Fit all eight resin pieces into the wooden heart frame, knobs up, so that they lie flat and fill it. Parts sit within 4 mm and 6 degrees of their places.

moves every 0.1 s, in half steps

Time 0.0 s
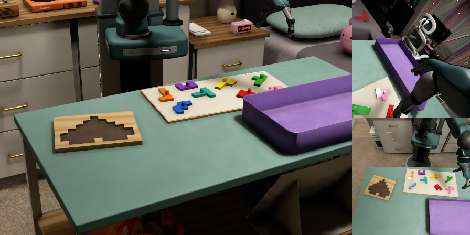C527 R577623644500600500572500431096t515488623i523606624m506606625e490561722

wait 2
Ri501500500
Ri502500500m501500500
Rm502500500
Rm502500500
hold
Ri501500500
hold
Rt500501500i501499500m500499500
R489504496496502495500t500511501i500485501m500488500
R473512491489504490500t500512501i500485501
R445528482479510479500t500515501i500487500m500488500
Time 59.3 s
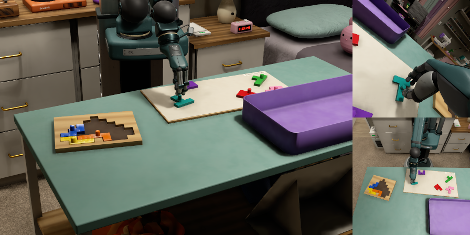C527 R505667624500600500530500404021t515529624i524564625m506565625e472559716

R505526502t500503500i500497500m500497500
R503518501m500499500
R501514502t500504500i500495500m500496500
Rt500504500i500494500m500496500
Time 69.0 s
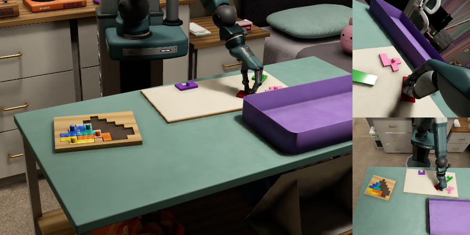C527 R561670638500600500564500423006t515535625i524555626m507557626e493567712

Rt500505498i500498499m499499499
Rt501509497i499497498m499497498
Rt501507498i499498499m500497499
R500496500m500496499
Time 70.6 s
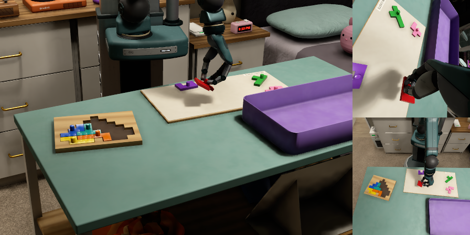C527 R524657622449584483586550488004t515537624i523554626m506557625e486568706

R428520470515456522500
R449532478511468513500
R472532489505482506500
R489524496
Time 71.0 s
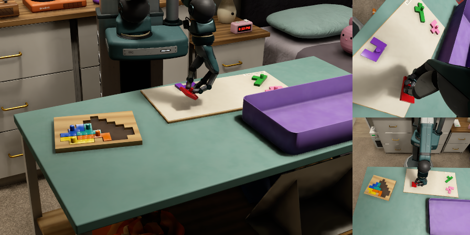C527 R515662618446581477582557509004t515537624i523554625m506557625e485572699

hold
R498504501
R498500501500500500500
hold
hold
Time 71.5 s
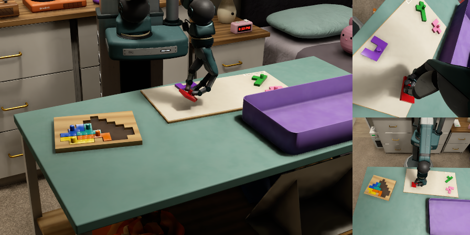C527 R515663618446581478581557509004t515537624i523554625m506557625e486572699

R499508503501490502500
R498514505499482503500
R498516505
R498512501500496500500
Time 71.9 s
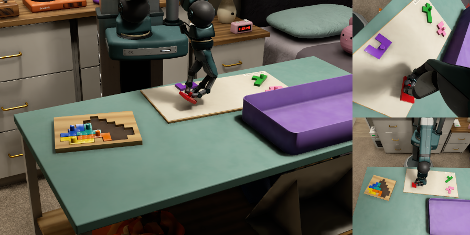C527 R514665618447580473580558515004t515537624i523554625m506557625e486572699

R494512496
R488512494500502500500
R485512496500504500500
R485514496t500506498i500498500m500497499
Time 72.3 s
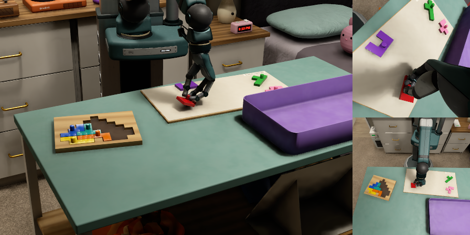C527 R512668618447580474580558515004t515535625i523553625m506556625e485573698

R487516495500502500500t500503499i500499500m500499500
R489516496500502500500t500501499i500502500m500501500
R494510496t500499499i500505500m500503499
R496502497t500496500i501508501m500506500
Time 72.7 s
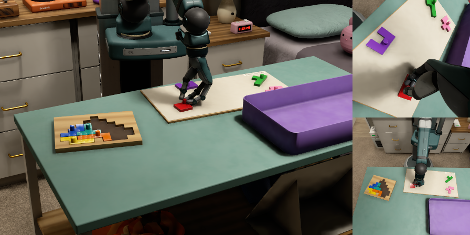C527 R511670617446580474580558514006t515534624i523554625m506557625e485573697

R497492499t500493500i501511501m500510501
R497480499t500495500i501513500m500510501
R499468498499504498500t500498500i500512500m501508501
R499464498496512497500i500504500m501500500
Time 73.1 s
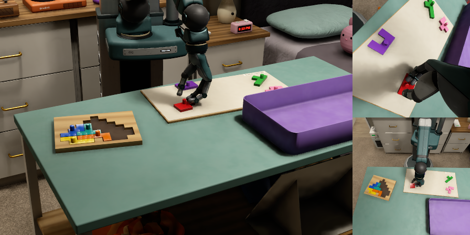C527 R510668617446580474580558513022t515528624i524564625m506566625e484572698

R499474498494528492500i500499501
R499488498489546487500i500496500m500497500
R498496496485564478500
R498498496482574473500
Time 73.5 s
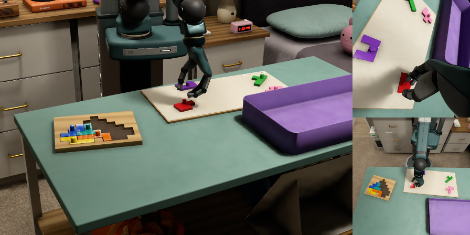C527 R510663617447583484585552488021t515529624i524565625m507565625e482569701

R498498496483578468500
R496496495483578464500
R494496496483578460500
R493496499486576458500
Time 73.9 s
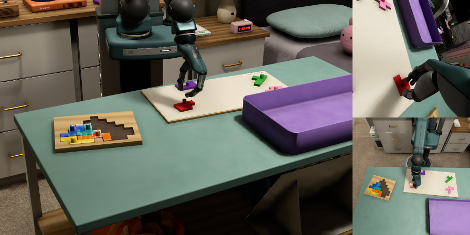C527 R510663616464593499572527436020t515529624i524564625m507565625e478564707

R494498501488568457500
R494498501490560460500
R494498501492542470500
R496500500495526480500
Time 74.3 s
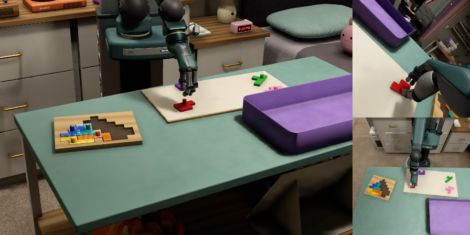C527 R510663616494600502538504408020t515529624i524564625m507565625e475561712

hold
hold
R500500500500500500500
hold
R500502500
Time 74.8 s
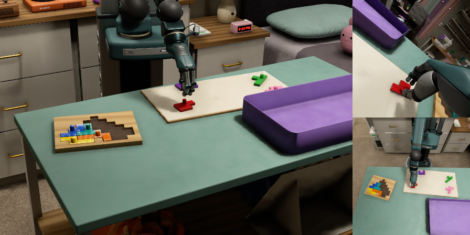C527 R510663616500600500531500405020t515529624i524564625m507565625e474561712

R497516499
R497528499
R496532500
R498526501t500503500i500497500m500497500
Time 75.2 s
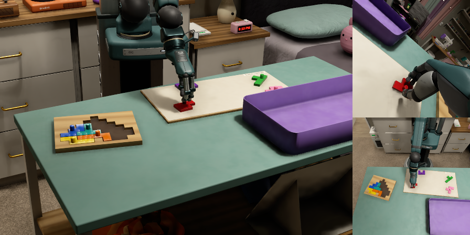C527 R509667616500600500531500405020t515529624i524564625m507565625e475562710

R498520501t500504499i500499500m500498499
R500512500t500504500i500497500m500495500
Rt500504500i500496500m500495500
hold
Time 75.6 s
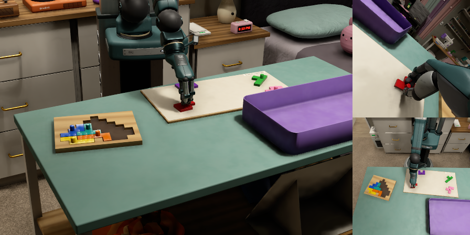C527 R509670616500600500531500405011t515534624i524560625m507559625e475563708

Rt500504500i500496500m500495500
Rt500504500i500496500m500495500
Rt500505500i500496500m500495500
Rt500499500i500495500m500500499
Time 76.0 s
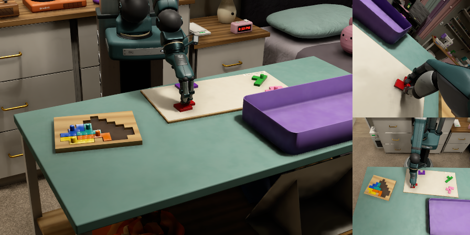C527 R509670616500600500531500405006t516535625i524557625m507556626e475563708

Rt500503499i499500500m500498499
Rt500507498i499499499m499496498
Rt500510497i499499499
Rt500507498
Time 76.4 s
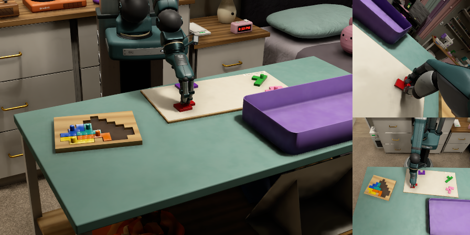C527 R509670616500600500531500405005t516537624i524556625m506556626e475563708

R500488500
R497474499i499497499
R489458490498502501500
R477452476500506500500
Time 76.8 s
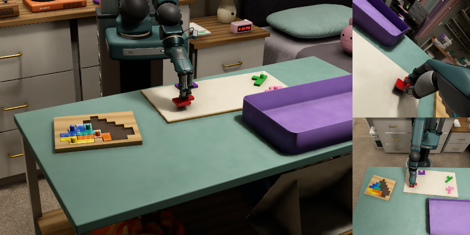C527 R508664615500600500530500405005t516537624i523557625m506556626e474562711

R457464452500510500500
R436480431500514500500
R418494413500518500500
R407498403498520501500
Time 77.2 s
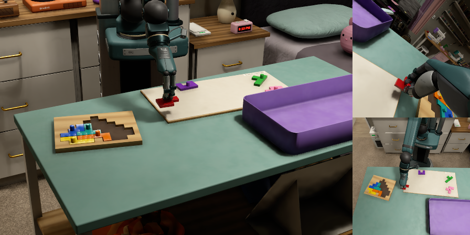C527 R496660602500600500520500402005t516537624i523557625m506556626e471565705

R402500398498518501500
R402500398498518501500t500507498i500496499
R405504404498516501500m500495498
R413508411499514503500t500508497
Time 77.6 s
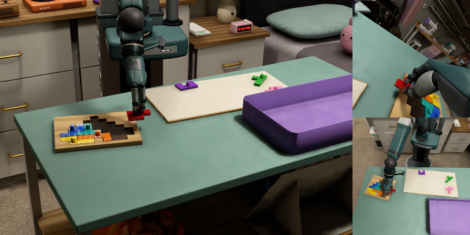C527 R475661578499600500506501400004t516537624i524556625m506556626e466575691

R431520431498510501500
R452532452498506501500
R473530475
R489524492t499505499i499498499m500497499
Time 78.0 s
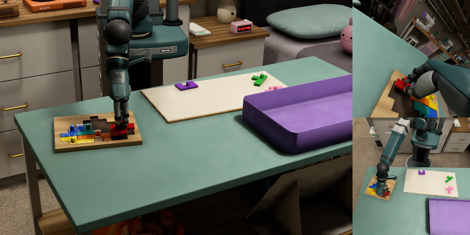C527 R466666569498600500502500400004t516537624i524556625m506556626e463584682

hold
hold
hold
R501504502495496503500
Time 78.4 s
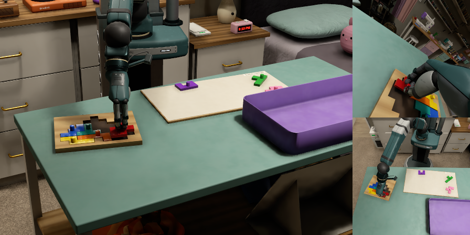C527 R466667569498600499503499400005t515536625i524556625m506556626e462585681

R501508502490492507500
R501510502492494506500
R501510502
R502508499500500500500
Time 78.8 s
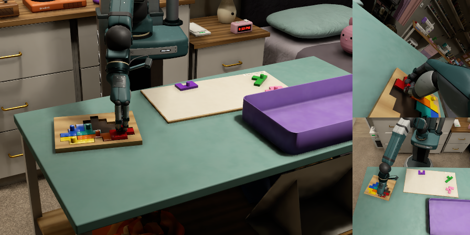C527 R466669569495600495507495400005t515536625i524556625m506556626e463584682

R502508499
R500510500
R498510501
hold
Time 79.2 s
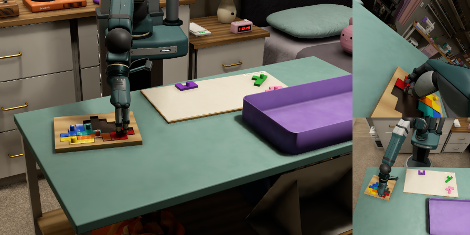C527 R466671569495600495506495400005t515536625i524556625m506556626e463585682

R500502500
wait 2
Rt500503499i500499499m500498499
R502500499t501500500i500501500m500499500
Rt500498500i500502500m500502500
R502498499t500496500i500504500m500505500
R501486502t500492499i500508500m500510499
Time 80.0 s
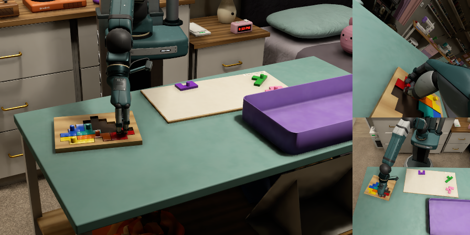C527 R466671569496600495506495400009t515534625i524558625m506558626e463585682

R504472505498498501500t500494499i500506500
R521460521494496501500t500497500m500504500
R541454540489492501500
R569466564480488501500m500499500
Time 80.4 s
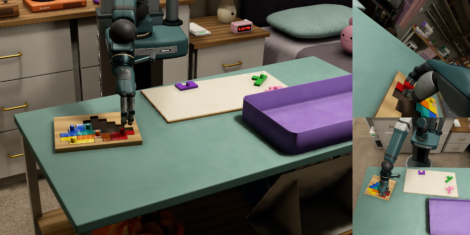C527 R471664574495599490510491401021t515529624i524564625m506565626e464578688

R589486584473482500500
R602498597469478500500
R609502601470476499500
R609502601479476499500
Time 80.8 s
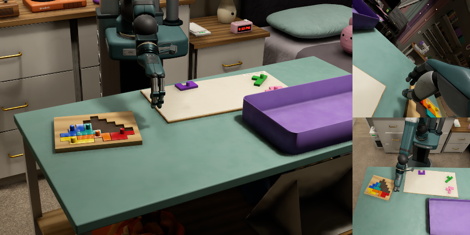C527 R491661592499595468524470408020t515529624i524564625m506565625e470566703

R610504600487474500500
R612502599494474501500
R613502596498472501500
R615500596501470502500
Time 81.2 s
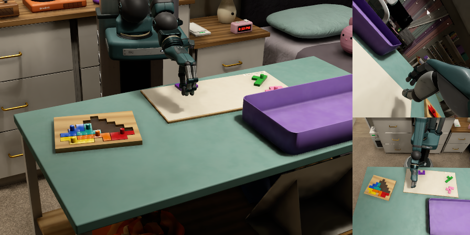C527 R511661611504592462539463416020t515529624i524564625m506565625e475560714

R613500596502470504500
R613500596504470503500
R616502597504468503500
R616500597508468507500
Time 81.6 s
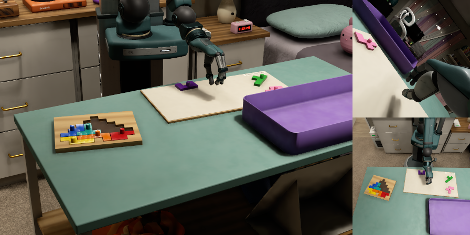C527 R536661634511593464560465428020t515529624i524564625m506565625e479558722

R618500596515466513500
R619498596522466518500
R619498594524468522500
R613498592523468524500
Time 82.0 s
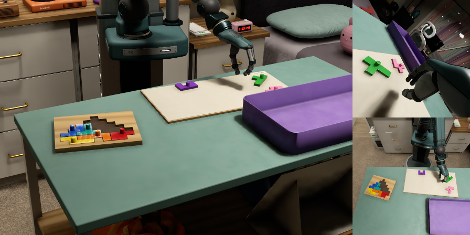C527 R559661654506597478579482441020t515529624i524564625m506565625e484557727

R603498584520472524500
R577500563515480517500
R551500542510488511500
R527500523504494505500
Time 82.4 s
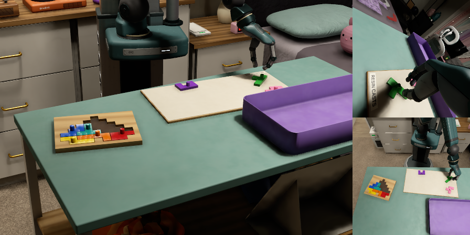C527 R574661667495599489588499453020t515529624i524564625m506565625e491560727

hold
hold
hold
R503516501
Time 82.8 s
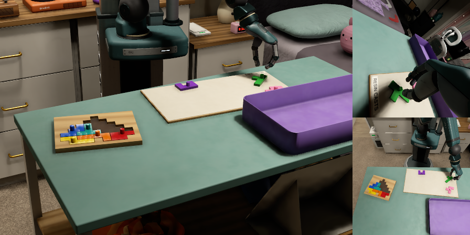C527 R576661669495599489589500454020t515529624i524564625m506565625e492560727

R500534500
R500536500
R500530500t500501500
R500522500t500505499i500499500m500498499
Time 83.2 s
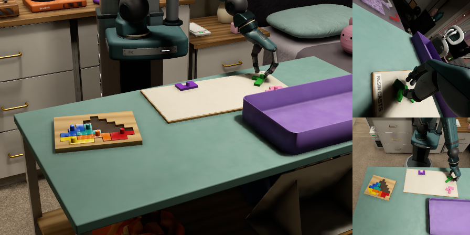C527 R576668669495599489589500454020t515529624i524564625m506565625e495562725

R500514500t500505500i500496500m500495500
R500506500t500505500
Ri500496500m500496500
Rt500504500i500496500m500495500
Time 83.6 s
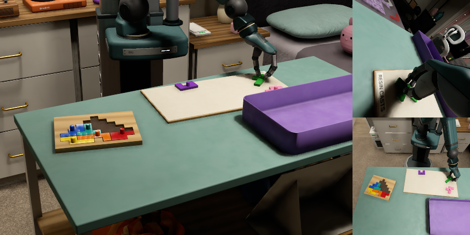C527 R576670669495599489589500454010t515535624i524560625m506560625e496562725

Rt500504500i500496500m500495500
Rt500504500i500496500m500495500
Rt500499499i500495500m500501499
Rt500499499i500495500m500501499
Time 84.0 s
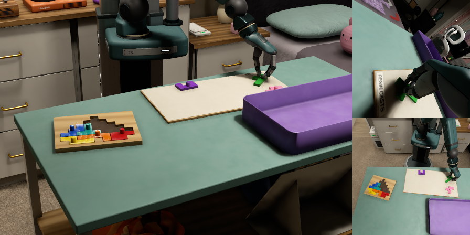C527 R576670669495599489589500454006t515536625i524556625m507557626e496562725

Rt500502499i500498500m500498499
Rt500508498i499500499m500495499
R498498501t500507499i499500499
R500486500t500507499i499499499
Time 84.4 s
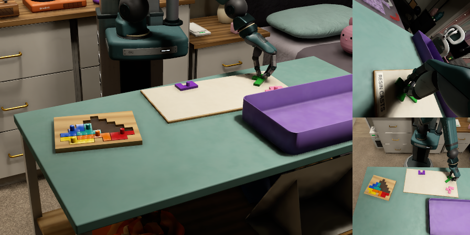C527 R576670669495599489589500454005t515536624i524555625m507557626e495562725

R497472499i499497499
R488456488500502500500
R471448476500506500500
R444462454500514500500m499495498
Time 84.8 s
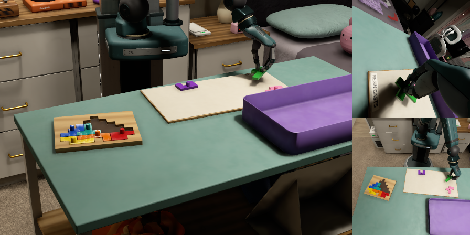C527 R573662666495599489588500452005t515536625i523555625m507557626e491560727

R420482434501520502500t500507498i500498499
R402494416501524502500
R394498409498526501500t500508497
R388500405498528501500t500509497i499498499
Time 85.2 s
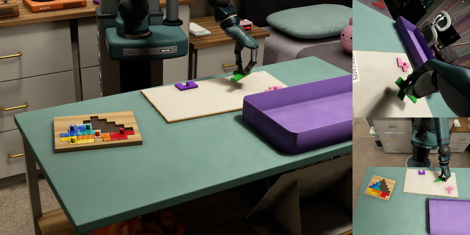C527 R557659653492599490580500440004t515537625i524555625m506557626e484558725

R385500404499528503500m500495497
R384500403499528503500i499497499m500494497
R383500401499528503500
R382500402498528501500
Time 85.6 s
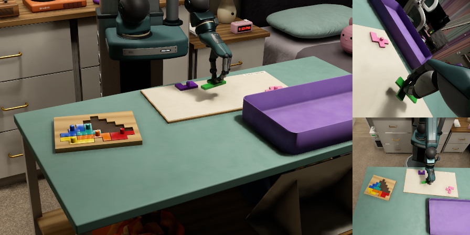C527 R531659630489599492564501423004t516537624i524555625m506557625e479559719

R382502404498526501500
R382500404499526503500
R382500404499524503500
R382500404499524503500
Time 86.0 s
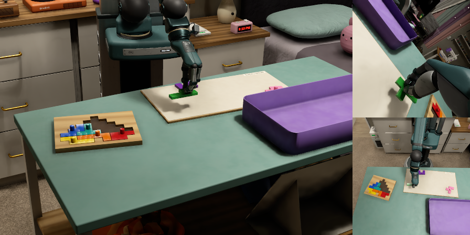C527 R511659613487599494550501413004t516537624i524555625m506557625e475562710

R382500404496522502500
R382500404497522504500
R383502405499520503500
R387504408499518503500
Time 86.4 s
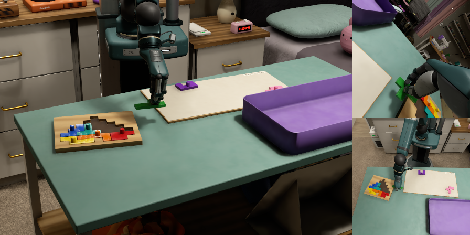C527 R485659590485599497533502406004t516537624i524555625m506557625e469569698

R395506415498516501500t499508498i500498500
R414520433498514501500
R440532454498508501500
R467532474
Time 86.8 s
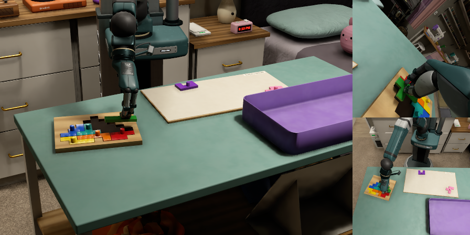C527 R467663576484599498523502403004t515537625i524555625m506557625e464579687

R486524489498502501500
hold
hold
hold
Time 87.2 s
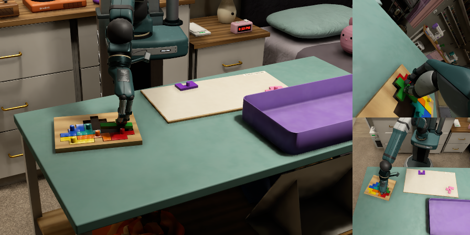C527 R466666575484599498523501403004t515537625i524554625m506557625e463580685

R500506500501498502500
R501510502
R501512502
R500510500
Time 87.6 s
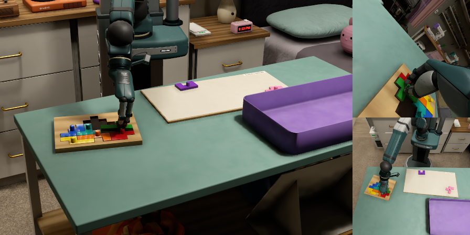C527 R466669575483599498524502403004t515537625i524554625m506557625e463581685

R500510500
R500510500
R500510500
R500508500
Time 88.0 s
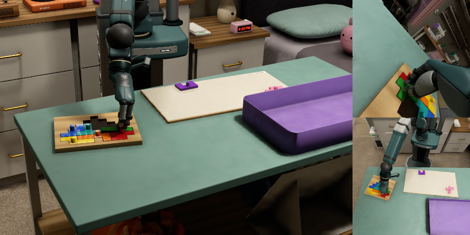C527 R466670575483599498524502403004t515537625i524554625m506557625e463582684

R500508500
Rt498509497i499499499
hold
hold
Rt499507498i500499500m500496499
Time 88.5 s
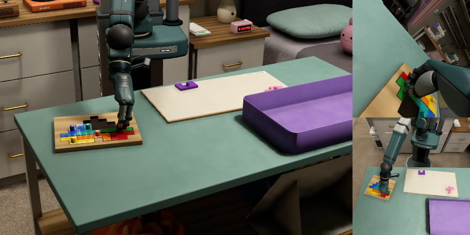C527 R465671575483599497523501403004t515537625i523555625m506556625e463582684

R502502499t500502499m500499499
R503502501t500499500i500501500m500501500
R504500503t500497500i500503500m500503500
R502490504t500497500i500504500m500504500
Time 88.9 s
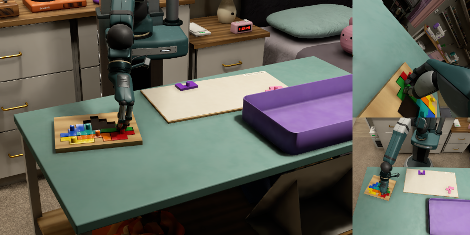C527 R465671575483599498523502403006t515535625i524555625m506558625e463582684

R502478504t500499500i500501500m500501500
R505472511497500499500t500494500i500506500m500506500
R512474521490500498500i500506500m500504500
R527474547476498496500m500504500
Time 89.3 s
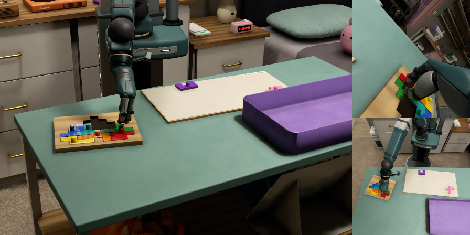C527 R466666577484599496523500403014t515532625i524560625m506562625e463577688

R544474577462498494500t500499499
R559482605460496490500i500501500
R571494619468494489500
R573502620483492488500
